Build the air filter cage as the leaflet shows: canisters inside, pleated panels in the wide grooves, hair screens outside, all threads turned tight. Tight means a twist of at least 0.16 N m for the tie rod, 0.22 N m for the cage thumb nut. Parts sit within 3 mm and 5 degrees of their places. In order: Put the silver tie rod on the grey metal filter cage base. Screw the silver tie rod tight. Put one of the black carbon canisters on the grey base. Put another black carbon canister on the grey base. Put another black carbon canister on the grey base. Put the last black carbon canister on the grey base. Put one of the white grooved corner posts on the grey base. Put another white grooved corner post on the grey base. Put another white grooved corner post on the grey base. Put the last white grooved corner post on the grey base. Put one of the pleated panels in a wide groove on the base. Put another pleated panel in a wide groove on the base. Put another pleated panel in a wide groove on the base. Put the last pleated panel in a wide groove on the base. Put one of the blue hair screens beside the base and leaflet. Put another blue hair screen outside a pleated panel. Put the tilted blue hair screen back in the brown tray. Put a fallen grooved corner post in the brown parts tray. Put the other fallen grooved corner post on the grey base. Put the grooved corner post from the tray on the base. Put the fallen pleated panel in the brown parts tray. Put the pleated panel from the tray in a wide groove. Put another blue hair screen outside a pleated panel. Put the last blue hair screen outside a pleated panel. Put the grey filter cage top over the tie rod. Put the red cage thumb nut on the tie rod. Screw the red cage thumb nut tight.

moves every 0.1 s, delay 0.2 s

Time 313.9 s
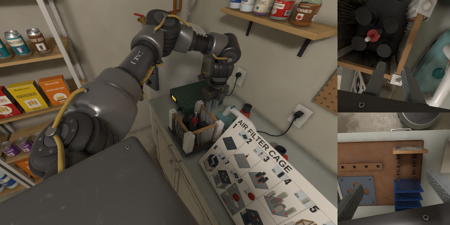C543 R617589193500600500441500581110e615514132 L550624382500600501585499552040e493535374 E554543

L491500432499488501500e503494498
L495500431499488501500e513498496
L498501432499488501500e524498492
L502501432499488500500e531498489
L505501431499488500500e540499484
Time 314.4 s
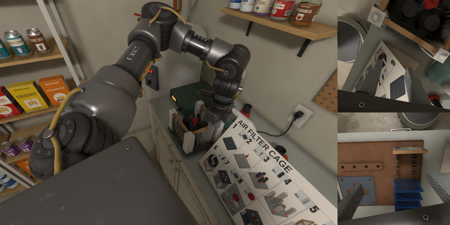C543 R617589193500600500441500581110e615514132 L546623349500600501572499569040e496532372 E554543

L508501432499488500500e546497478
L511501432499488501500
L515500433499488501500
L517500433499488500500
L519500436499488500500
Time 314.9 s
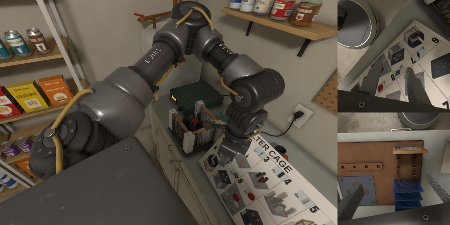C543 R617589193500600500441500581110e615514132 L551623315500600501556500583040e519530360 E554543

L519500439499489500500e546499455
L517500448499490500500
L512500463500492500500
L507500478500495500500
L502500491
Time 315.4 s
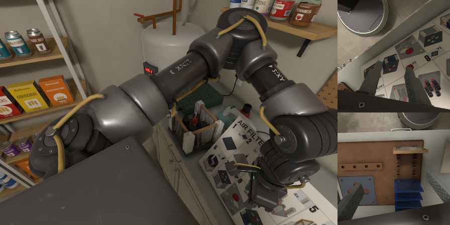C543 R617589193500600500441500581110e615514133 L559623287499600501540500592040e540530339 E554543

hold
L499500501499500500500
hold
hold
B500500494
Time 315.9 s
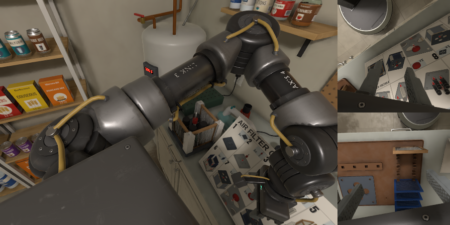C543 R617589193500600500441500581110e615514132 L560623284499600500538500592040e542531337 E554543

B500500484
L500500500 B500500472
R500500498 B500500462
L501500498 B500500452
B500500443
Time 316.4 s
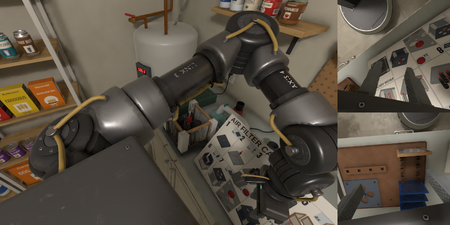C543 R617589193500600500441500581110e615514132 L560623284499600500538501592040e542531337 E554543

R499500498 B500500436
B500500430
B500500426
B500500422
B500500422
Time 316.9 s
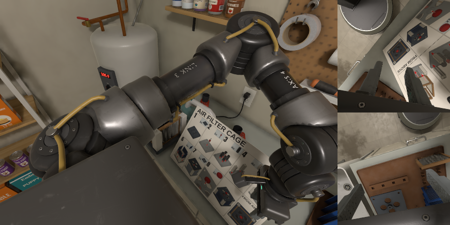C543 R617589192500600500441500581110e615514132 L560623284499600500538501592040e542531337 E554543

B500500423
B500500425
B500500430
B500500435
B500500444
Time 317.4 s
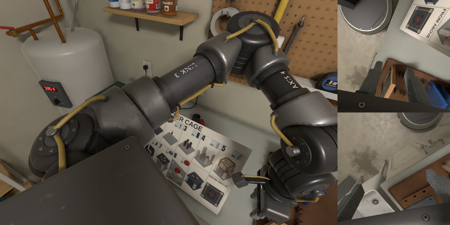C543 R617589192500600500441500581110e615514132 L560623284499600500538500592040e542531337 E554543

B500500453
B500500462
R500500502 B500500473
L499500501 B500500483
R500499503 L499500502
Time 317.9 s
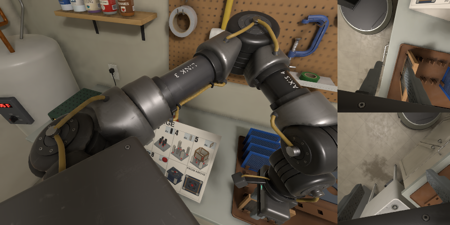C543 R617589193500600500441500581110e615514132 L561623285499600500538500592040e542531338 E554543

hold
hold
hold
hold
hold
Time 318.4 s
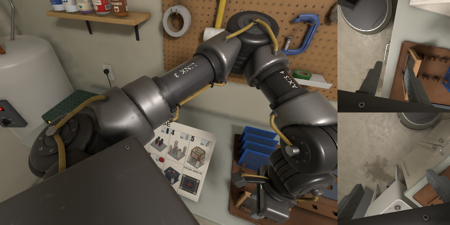C543 R617589193500600500441500581110e615514132 L560623285499600500538500592040e542531337 E554543

L508505503500499500490
L518512508
L529520514500498500500
L538525517500498499500
L541529518500498499500
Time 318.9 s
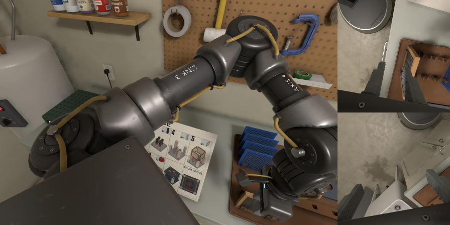C543 R617589193500600500441500581110e615514132 L567628288499600500537501593030e543535338 E554543

L540532516
L527535511e509523490
L514537506
L505531502
L501521501
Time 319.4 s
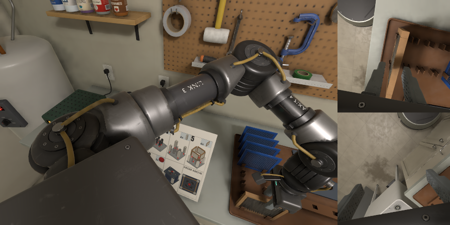C543 R617589193500600500441500581110e615513132 L583644294499600500535501594030e547547334 E554543

L500511500
hold
L500500500
L499499500500500500470
hold
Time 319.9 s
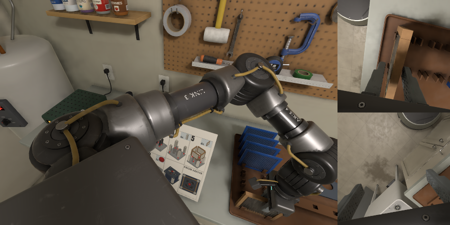C543 R617589193500600500441500581110e615513132 L583650294500600500535500594030e547551334 E554543

L500500500
hold
hold
hold
hold
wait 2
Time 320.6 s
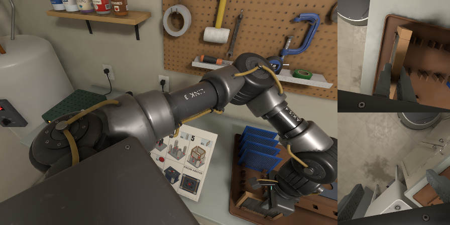C543 R617589193500600500441500581110e615513132 L583650294500600500535500594011e547551334 E554543

hold
L500489500
L500475500
L500457500
L500446500e494460502
L500438500e492453500
L500437500e489444496
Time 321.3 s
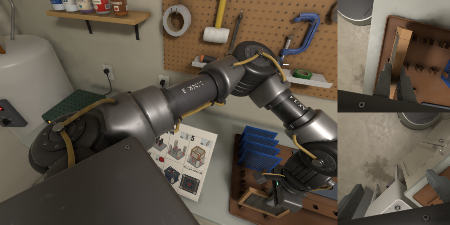C543 R617589193500600500441500581110e615513132 L583635294500600500535500594011e546541335 E554543

L499437500500499500500e487445493
L499436501e484450494
L497437504500497500500e480450494
L495438510500494501500e475450495
L490442520500491501500e470456502
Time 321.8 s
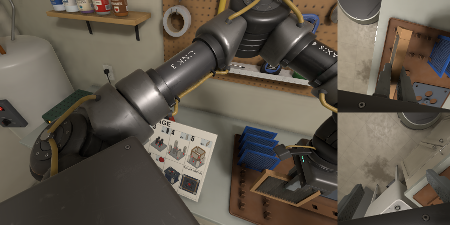C543 R617589193500600500441500581110e615514132 L583603295501600500533500594011e538514333 E554543

L485448530500490500500e464460507
L480459541500489500500e460468515
L476470548500489500500e460479521
L474482553500489500500e461491527
L473491557500490500500e461492525
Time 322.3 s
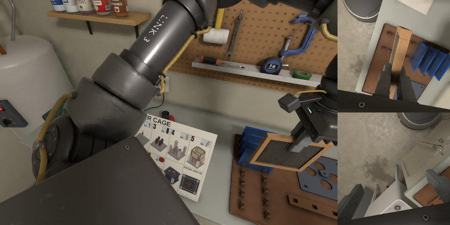C543 R617589193500600500441500581110e615514133 L575579311501600500516500599011e520496339 E554543

L473497557500490501500e462493522
L472499557500489500500e463497521
L471500557501489500500
L471500557501489500500
L472499557501490500500
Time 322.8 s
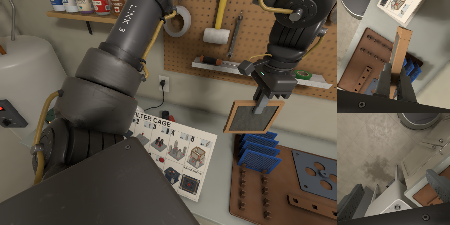C543 R617589193500600500441500581110e615514132 L561577340501600500497500600011e499494351 E554543

L472500558501489501500e472506515
L472500557501489501500e475505512
L472500556501489500500e478506511
L474499554501490500500e481506509
L475500551501490500500e487506507
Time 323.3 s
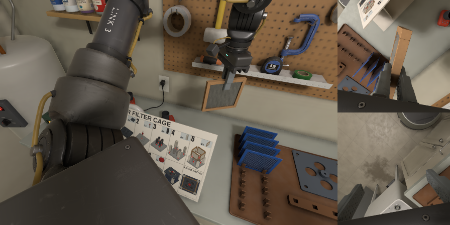C543 R617589193500600500441500581110e615514132 L546577369500600500479500598011e485498359 E554543

L481500540501492500500
L488500526500494500500
L495499513
hold
hold
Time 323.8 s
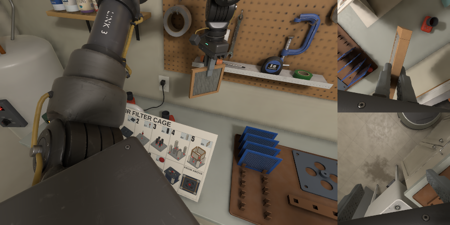C543 R617589193500600500441500581110e615514132 L538577387500600499466501594011e481500362 E554543

hold
hold
B500500502
B500500509
B500500520
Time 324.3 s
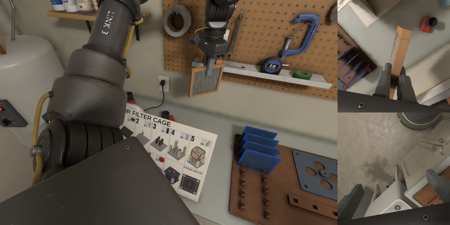C543 R617589193500600500441500581110e615514132 L538577387500600500467500594011e481500362 E554543

R500500501 L498500500500499500500 B500500531
B500500540
B500500548
R499499502 L498500502 B500500557
B500500564
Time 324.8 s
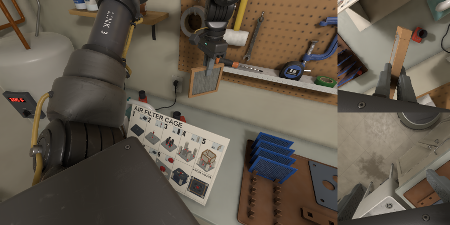C543 R617589193500600500441500581110e615514133 L538577387500600500466500594011e481500362 E554543

B500500570
L499500500 B500500574
B500500578
B500500579
B500500579
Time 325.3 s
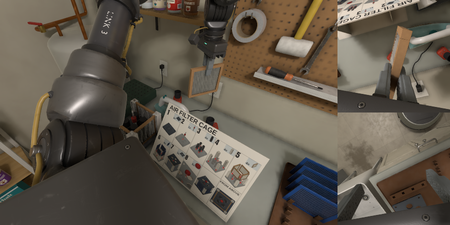C543 R617589193500600500441500581110e615513133 L537577387500600500466500594011e480500362 E554543

B500500578
B500500577
B500500572
B500500567
B500500560
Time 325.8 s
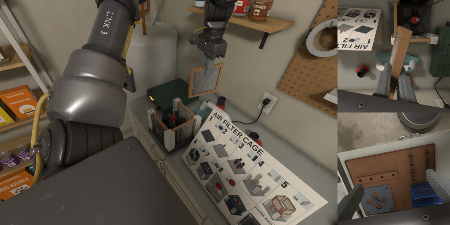C543 R617589193500600500441500581110e615513133 L537577387500600500466500594011e480500362 E554543

B500500553
B500500545
L501499498 B500500536
R500500498 B500500526
B500500516
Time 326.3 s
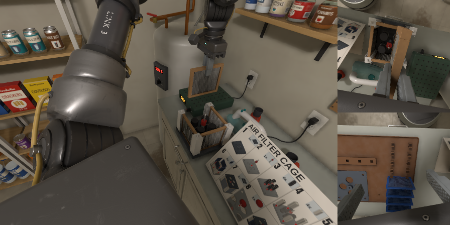C543 R617589193500600500441500581110e616513133 L537577387500600500466500594011e481500362 E554543

R500500498 L502500499
hold
hold
hold
hold
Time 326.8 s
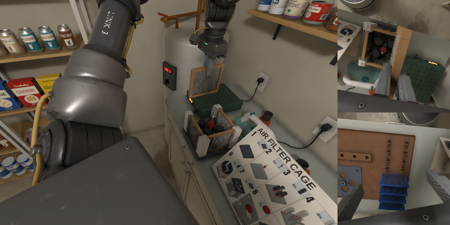C543 R617589193500600500441500581110e615514132 L538577387500600500466500594011e481500362 E554543

hold
L503508506
L508517513500501500500
L514528522500502500500
L518536529500503500500
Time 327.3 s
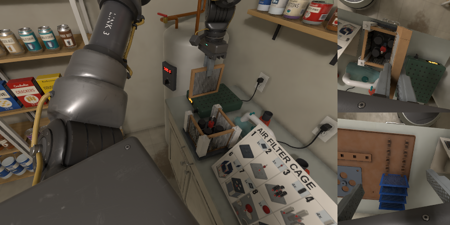C543 R617589193500600500441500581110e616514133 L539580389500600500466500594011e484503363 E554543

L519544531
L516548527
L509548517e514537512
L503544507e503536514
L499534501
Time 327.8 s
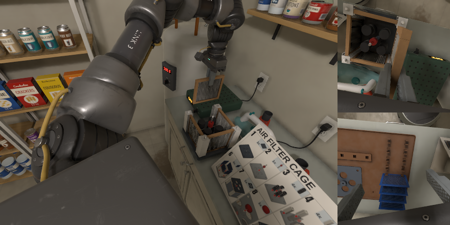C543 R617589193500600500441500581110e615513132 L547602402500600499469501595011e496518367 E554543

L499522500
L500511500
hold
hold
hold
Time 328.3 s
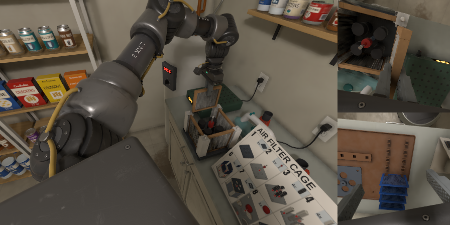C543 R617589193500600500441500581110e615514132 L547612402500600500469500595011e496526370 E554543

hold
hold
hold
L499499500
hold
hold
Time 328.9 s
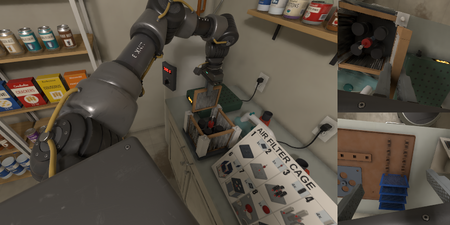C543 R617589193500600500441500581110e615514132 L547612402500600500469500595011e496526370 E554543

hold
L500500500500501500500
hold
L500501499
L500503499
L500504500
L500504500
